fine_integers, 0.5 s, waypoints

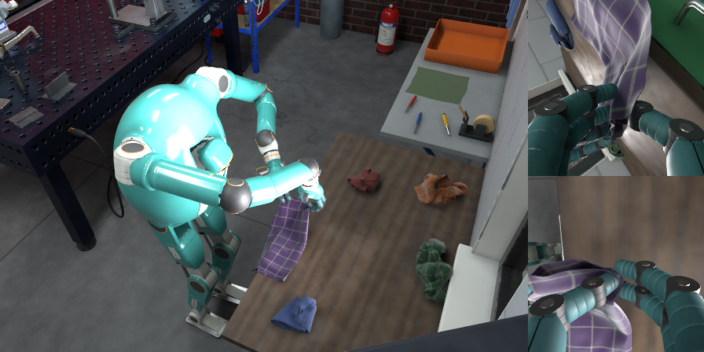R 459 89 872, 1 24 -97, 100 0 1, 0, tips 0 -6 142, 12 7 145, -12 6 145. L 359 88 869, 59 -60 -54, -12 60 -79, 0, tips 0 9 144, 12 -6 146, -12 -9 146. Base. Camera 806 -933 2078, -33 63 -70, 91 42 -4
45917,8895,87248,-20934,-21030,-2619,0,0,-557,14206,1152,665,14478,-1151,615,14456,35945,8803,86870,-5149,23225,-11031,0,0,859,14356,1151,-625,14560,-1151,-860,14583,0,0,0

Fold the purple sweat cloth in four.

46451,3842,92820,-20078,-20137,-4025,0,0,1042,13305,1152,-652,13850,-1151,-790,13746,36365,3818,92546,-2018,23509,-9367,0,0,-1056,13330,1152,989,13760,-1151,850,13773,-5,0,1
